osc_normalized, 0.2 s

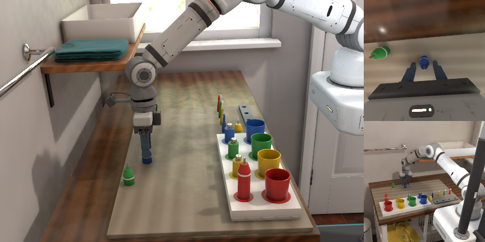R 712 215 53, 1 0 -100, -1 -100 0, 44. Base. Camera 606 1225 570, 0 -92 -40, -100 1 -4

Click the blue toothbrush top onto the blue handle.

[0.001, 0.000, -0.079, 0.000, 0.000, 0.000, 0.92, 0.000, 0.000, 0.000]
